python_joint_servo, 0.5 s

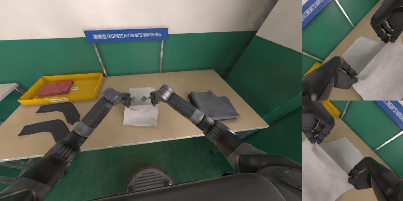R joints 40 23 -46 99 22 -80 39, 520 -94 108, 1 0 -100, 99 16 1, 0, tips 15 39 125, 21 53 126, 5 53 126, -12 47 121, -28 49 109. L joints 39 20 -43 95 24 -77 27, 532 84 109, 1 0 -100, -96 29 -1, 0, tips 17 -38 125, 21 -52 126, 5 -53 126, -12 -47 122, -28 -49 109. Torso joints 364. Base. Head -8 48. Camera 73 -11 654, 66 -9 -75, -14 -99 0
right.servo_j([0.696, 0.402, -0.810, 1.728, 0.377, -1.393, 0.672])
right.gripper.move(0.000)
right.move_thumb(0.015, 0.039, 0.125)
right.move_index(0.021, 0.053, 0.126)
right.move_middle(0.005, 0.053, 0.126)
right.move_ring(-0.012, 0.047, 0.121)
right.move_little(-0.028, 0.049, 0.109)
left.servo_j([0.688, 0.354, -0.746, 1.664, 0.423, -1.344, 0.477])
left.gripper.move(0.000)
left.move_thumb(0.017, -0.038, 0.125)
left.move_index(0.021, -0.052, 0.126)
left.move_middle(0.005, -0.053, 0.126)
left.move_ring(-0.012, -0.047, 0.122)
left.move_little(-0.028, -0.049, 0.109)
torso.move(0.364)
base.move(0.000, 0.000, 0.000)
head.move(-0.139, 0.837)

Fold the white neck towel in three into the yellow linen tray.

right.servo_j([0.857, 0.382, -0.776, 1.718, 0.422, -1.459, 0.626])
right.move_thumb(0.020, 0.073, 0.108)
right.move_index(0.019, 0.032, 0.116)
right.move_middle(0.004, 0.042, 0.120)
left.servo_j([0.831, 0.326, -0.698, 1.664, 0.440, -1.419, 0.459])
left.move_thumb(0.019, -0.073, 0.108)
left.move_index(0.019, -0.031, 0.117)
left.move_middle(0.005, -0.043, 0.121)
